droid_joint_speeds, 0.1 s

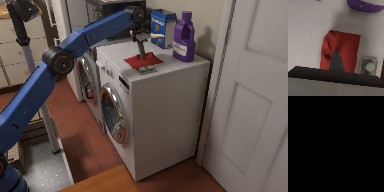R joints -102 43 34 -2 91 12, 84 859 120, 0 21 -98, 100 -1 -1, 0. Camera 1254 238 664, -75 40 -53, 47 88 0

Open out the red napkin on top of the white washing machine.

[0.00, -0.01, 0.03, 0.00, -0.02, 0.00, 1.00]
